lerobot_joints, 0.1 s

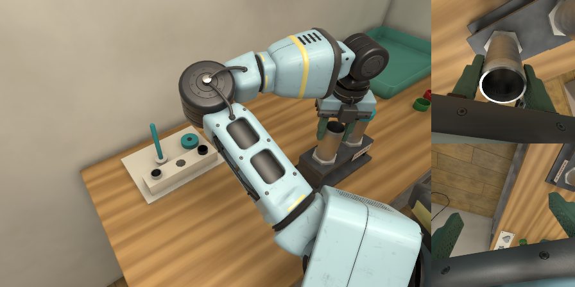R joints 169 4 -83 64 -52 115 -108, 432 6 400, 0 0 -100, 0 100 0, 110. L joints -10 119 64 120 114 -92 -106, 428 295 161, 0 1 -100, 33 -95 -1, 48. Torso joints 271. Base. Camera -130 334 643, 62 32 -71, 42 -91 -4
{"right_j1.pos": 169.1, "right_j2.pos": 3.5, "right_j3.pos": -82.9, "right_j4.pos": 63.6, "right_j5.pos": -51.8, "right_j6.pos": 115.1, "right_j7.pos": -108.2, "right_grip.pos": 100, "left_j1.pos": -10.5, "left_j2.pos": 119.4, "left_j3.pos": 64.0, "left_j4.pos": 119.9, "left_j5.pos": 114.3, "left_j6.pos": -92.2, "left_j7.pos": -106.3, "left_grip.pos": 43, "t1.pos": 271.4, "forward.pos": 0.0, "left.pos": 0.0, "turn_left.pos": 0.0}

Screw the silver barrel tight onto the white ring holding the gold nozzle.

{"right_j1.pos": 169.1, "right_j2.pos": 3.5, "right_j3.pos": -82.9, "right_j4.pos": 63.6, "right_j5.pos": -51.8, "right_j6.pos": 115.2, "right_j7.pos": -108.2, "right_grip.pos": 100, "left_j1.pos": -13.0, "left_j2.pos": 118.8, "left_j3.pos": 67.0, "left_j4.pos": 120.1, "left_j5.pos": 113.3, "left_j6.pos": -93.3, "left_j7.pos": -131.5, "left_grip.pos": 36, "t1.pos": 271.1, "forward.pos": 0.0, "left.pos": -0.1, "turn_left.pos": 0.0}
